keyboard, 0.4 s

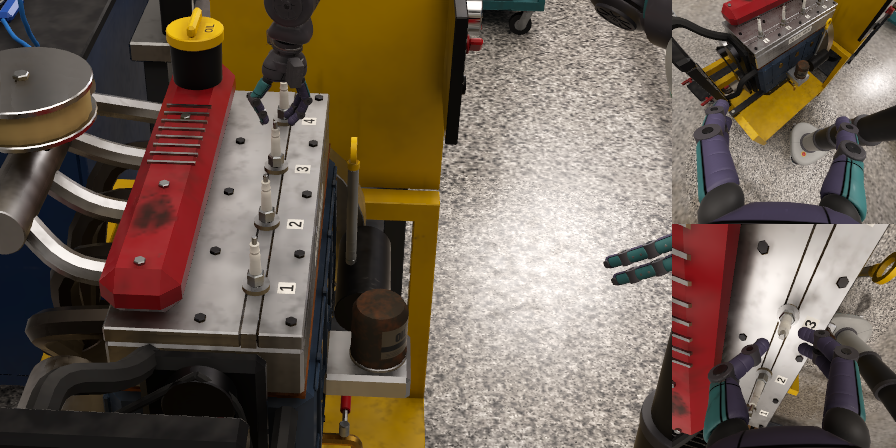R -65 709 1220, -13 99 4, 92 11 39, 23, tips 0 -18 95, 8 17 96, -8 17 96. L 270 536 721, -49 65 58, 75 -1 66, 83, tips 0 50 96, 8 -49 97, -8 -49 97. Camera 789, 1 58 81, 100 -1 0

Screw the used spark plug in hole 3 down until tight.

R> d49 r56 s13 i3 j12 z21 thumb 0 -7 0 index 0 7 0 middle 0 7 0
